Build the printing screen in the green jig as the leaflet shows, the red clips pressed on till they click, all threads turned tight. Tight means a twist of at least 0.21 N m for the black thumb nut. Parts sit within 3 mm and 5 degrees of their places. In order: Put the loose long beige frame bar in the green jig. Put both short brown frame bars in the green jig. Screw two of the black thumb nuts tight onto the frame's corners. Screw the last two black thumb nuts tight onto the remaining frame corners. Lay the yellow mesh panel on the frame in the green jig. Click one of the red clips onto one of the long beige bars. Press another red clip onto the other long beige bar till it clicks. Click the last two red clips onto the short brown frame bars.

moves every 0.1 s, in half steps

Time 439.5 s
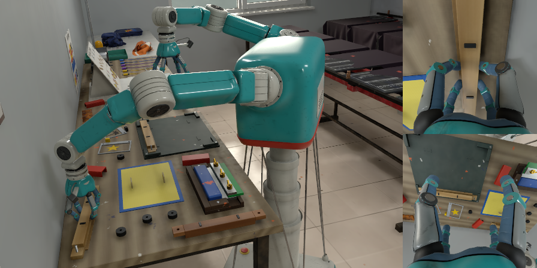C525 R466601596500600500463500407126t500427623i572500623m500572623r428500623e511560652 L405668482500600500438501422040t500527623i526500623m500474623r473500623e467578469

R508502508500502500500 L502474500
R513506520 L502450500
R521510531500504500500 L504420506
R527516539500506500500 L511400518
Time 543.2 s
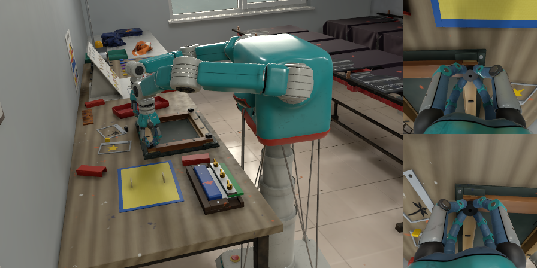C525 R423661654500600500583500445021t500484623i517500623m500518623r483500623e483606695 L444661580500600500438500422021t500518623i517500622m500483623r482500623e485583526

R500496500502620501500t500512493i482500490m500479489r520500489 L502498501500620500500t500485493i483500491m500519490r519500490
R500496500502622501500t500514493i480500489m500477488r522500488 L502498501498622499500t500485492i482500490m500520489r520500489
R500498500499622502500t500515492i479500488m500476487r523500487 L501498503498620499500t500483491i480500489m500522488r522500488
R500498500499622502500 L501498503500622500500
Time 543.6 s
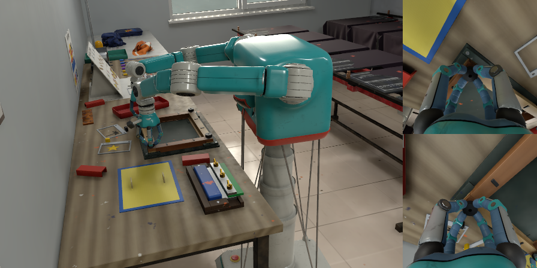C525 R423661654500600500520500402020t500484623i517500623m500518623r483500623e483607695 L444661580500600500401500489020t500517623i517500622m500484622r483500622e485586525

R500496500500620500500 L502498501500622500500
R500498500500620500500 L504498502500622500500
R500498500499622502500e502504501 L504498502500620500500
R500498500499622502500 L504498502497622501500
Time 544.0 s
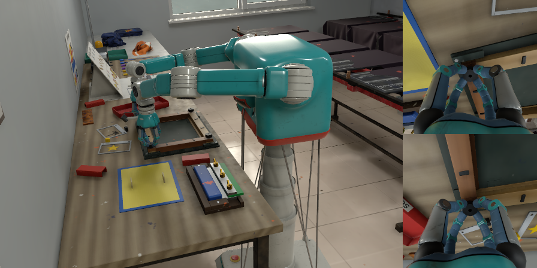C525 R423661654500600500436500423020t500484623i517500623m500518623r483500623e483609695 L443661580500600501429500571020t500517623i517500622m500484623r483500622e485588523

R497496501500622500500 L504498502497622501500
R497498501500622500500 L504500502498622499500
R499498502500622500500 L504500502498622499500
R499496502499622502500 L504498502498622499500
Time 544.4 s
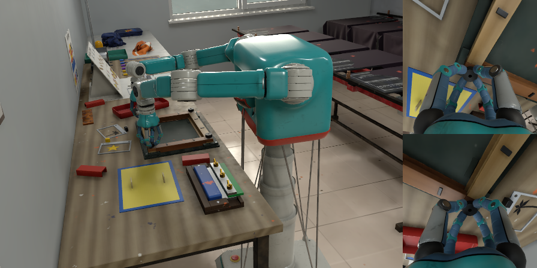C525 R423661654500600500401500514020t500484623i517500623m500517623r483500623e483611694 L443661580500600500523500597020t500517623i517500622m500484623r483500622e484590523

R499498502502622501500 L504500502498620499500
R499498502502622501500e498508495 L504500502498622499500
R499498502500620500500 L504500500498622499500
R498498504499620502500 L504500500498620499500
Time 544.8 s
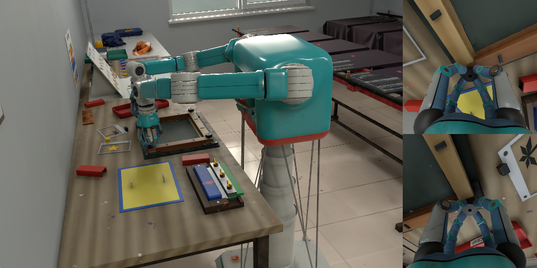C525 R423661654500600500439500579020t500484623i517500622m500517623r483500623e484613693 L443661580500600500585501553020t500517623i516500622m500483623r483500622e484591522

R499498502499622502500 L503500499498622499500
R501498503500622500500 L503500499498622499500
R501498503500622500500e502510496 L503500499498622499500
R501498503502622501500 L503500499498620499500
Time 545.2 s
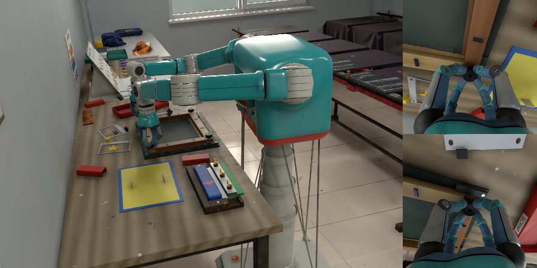C525 R423661654500600499535501594020t500484623i516500622m500517623r483500623e484617692 L443661581500600500590500456020t500517623i516500622m500483623r483500622e484592522

R501498503502596501500 L503500499498594499500
R501498503500548500500 L503500499500546500500
hold
L503500499500502500500
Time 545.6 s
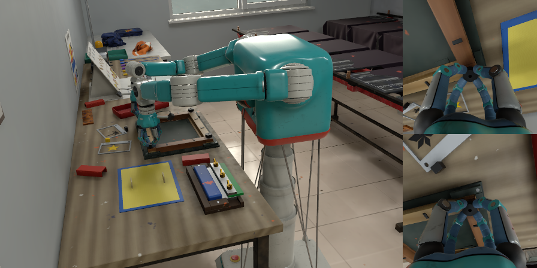C525 R422661654500600500572500570020t500484623i516500622m500517623r483500623e484618691 L444661581500600500563501423020t500517623i516500622m500483623r483500622e484593522

hold
hold
L502498501
hold
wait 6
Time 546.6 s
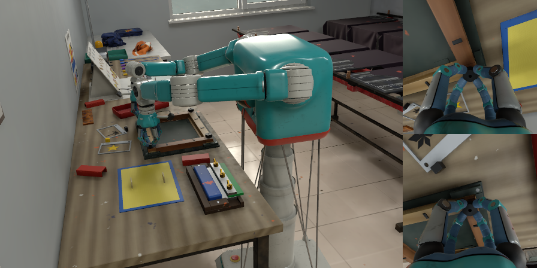C525 R422661654500600500572500570020t500484623i516500622m500517623r483500623e484618691 L444661581500600500563500422020t500517623i516500622m500484623r483500622e484593522

R501498503500494500500t500511495i485500493m499483492r516500492 L502498501500496500500t500488495i486501493m499516492r516501493
R501498503500488500500t500503499i495500498m500495498r505500498 L503500499500490500500t500497499i496500498m500505498r505500498
R501498503502474501500t500499500i501500500m500501500r499500500 L503500499500474500500t500501500i501500500m500499500r499500500
R502498501502456501500t500498500i502500500m500502500r498500500 L503500499500456500500t500502500i502500500m500498500r498500500
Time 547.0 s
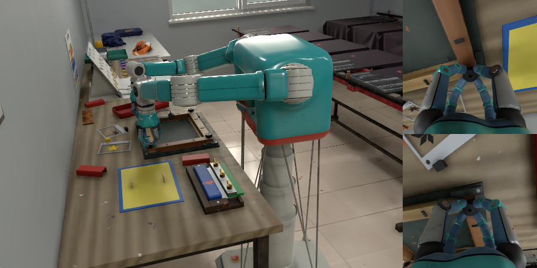C525 R422661654500600500565500576023t500483623i517500623m500519624r481500623e484618691 L444661581500600500570500429022t500518623i517500622m500482623r481500623e484593522

R502498501500422500500t500497500i503500500m500503500r498500500 L501500498500424500500t500503500i503500500m500497500r497500500
R502498501500392500500t500496500i504500500m500504500r497500500 L501500498502394501500t500504500i504500500m500495500r496500500
R502498501500382500500t500493499i506500500m500506499r495500499 L500498500502382501500t500505500i507500501m500494500r494500500
R502496501500380500500m500504499r495500499 L502496501502380501500r496500500
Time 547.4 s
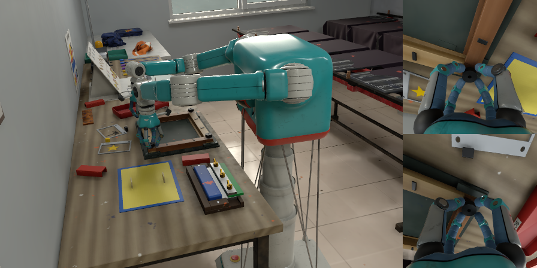C525 R422661654500600500500500600032t500478623i521500623m500523623r478500623e484616693 L443662580500600500600500490032t500523623i522500623m500477623r477500623e484593522

R502496501500378500500t500497500r497500500 L502496501500380500500i503500501r498500500
R501496498500378500500m500501500 L503496499500380500500i501500500m500499500
R501496498500380500500 L502496501502380501500
R503496499500380500500e499482506 L500496500502378501500
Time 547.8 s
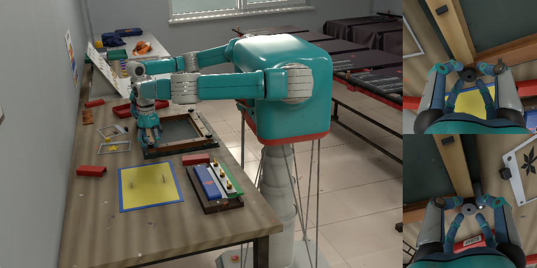C525 R422661654500600500429500571037t500475623i524500623m500525623r474500623e484613693 L444662580500600500578500563036t500525623i525500623m500475623r475500623e484592522

R502496501500378500500 L502496501502378501500
R502496501500378500500 L502496501502380501500
R502498501500380500500 L503496499500380500500
R502498501500378500500 L501496498500378500500
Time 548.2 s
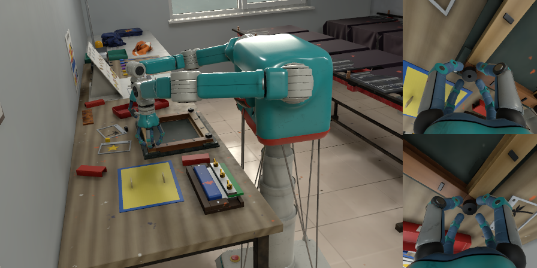C525 R422661654499600500401499489037t500475623i525500623m500525623r474500623e483610694 L444662581500600500499500600037t500525623i525500623m500475623r475500623e484590523

R503496499500378500500 L502496501502378501500e500486504
R503496499500380500500 L502498501502380501500
R501496498500380500500 L502496501500380500500
R500496500502378501500 L502496501500380500500
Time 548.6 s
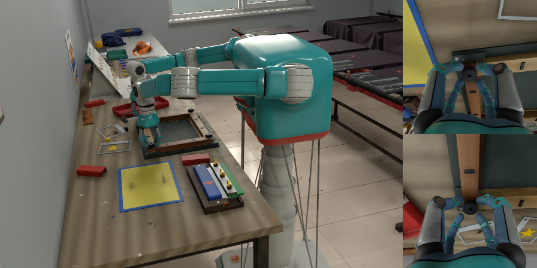C525 R422661654500600499457499410037t500475623i525500623m500525623r474500623e483608695 L444662581500600500415500552037t500525623i525500623m500475623r475500623e485588524

R502498501502378501500 L502496501502380501500
R502496501500380500500e497488501 L503496499502380501500
R502496501500380500500 L503496499500380500500
R502496501500378500500 L502498501500378500500
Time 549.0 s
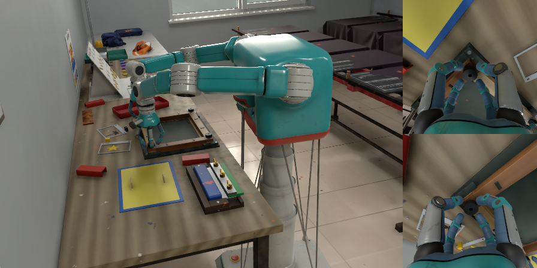C525 R422661654500600500533500405037t500475623i525500623m500525623r474500623e483606695 L444661580500600500403500477037t500525623i525500623m500475623r475500623e485586524

R503498499500378500500 L502498501502378501500
R503496499500380500500 L500496500502380501500
R503496499502378501500 L502496501502378501500
R502496501502378501500 L502496501500380500500
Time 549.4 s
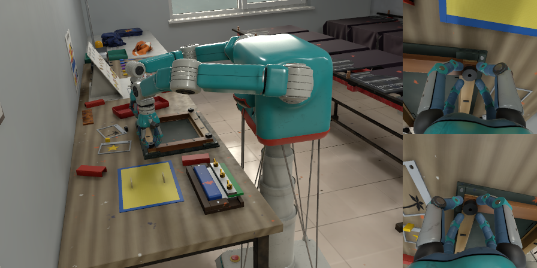C525 R422661654500600500598500478037t500475623i525500623m500525623r474500623e483605695 L443661580500600500468500405037t500525623i525500623m500475623r475500623e485583526

R502498501500378500500 L502496501500380500500
R502498501500388500500e499488502 L503496499502388501500
R502496501500428500500 L503496499502428501500
L500496500500474500500
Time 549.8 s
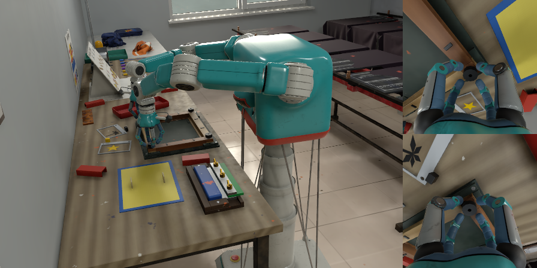C525 R422661654500600500586500550037t500475623i525500623m500525623r474500623e482603695 L444661580499600500540500409037t500525623i525500623m500475623r475500623e486581527

R500498500500496500500
R500498500 L502498501500500500500
hold
hold
